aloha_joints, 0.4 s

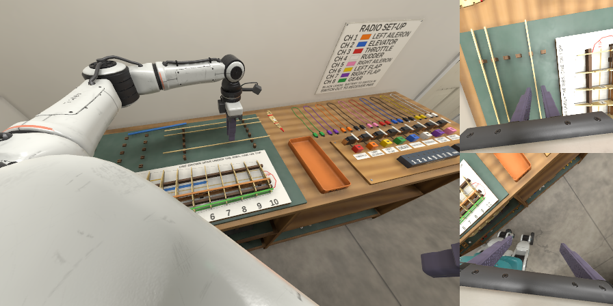R joints 131 60 -98 129 -57 98 -109, 296 -225 269, 0 0 -100, 0 -100 0, 128. L joints 85 48 -88 81 87 -88 -10, 532 310 73, 0 0 -100, -68 -73 0, 26. Torso joints 397. Base. Head 34 49. Camera 135 44 503, 55 37 -75, 56 -83 0
[1.490, 0.835, -1.542, 1.419, 1.520, -1.538, -0.166, 0.20, 2.281, 1.042, -1.703, 2.257, -0.986, 1.714, -1.907, 1.00, 0.397, 0.000, 0.000, 0.000, 0.598, 0.849]

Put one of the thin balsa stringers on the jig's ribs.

[1.448, 0.831, -1.549, 1.410, 1.498, -1.496, -0.169, 0.20, 2.281, 1.042, -1.702, 2.257, -0.986, 1.714, -1.907, 1.00, 0.397, 0.000, 0.000, 0.000, 0.597, 0.849]
